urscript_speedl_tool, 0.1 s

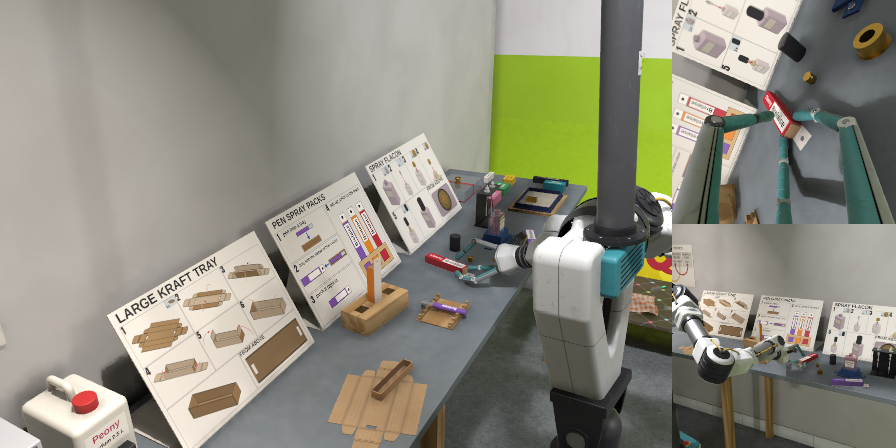R 315 799 1546, -62 43 66, 29 90 -31, 34, tips 0 -24 199, 19 11 200, -20 11 200. Base. Camera 1621, -2 39 92, 100 5 0

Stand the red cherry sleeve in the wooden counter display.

speedl(in_tool([0.000, 0.000, 0.000, 0.00, 0.00, 0.00]), a=5)
rq_move(219)
set_thumb([0.000, 0.018, 0.000])
set_index([-0.016, -0.007, 0.001])
set_middle([0.016, -0.004, 0.001])
set_base([0.000, 0.000, 0.00])
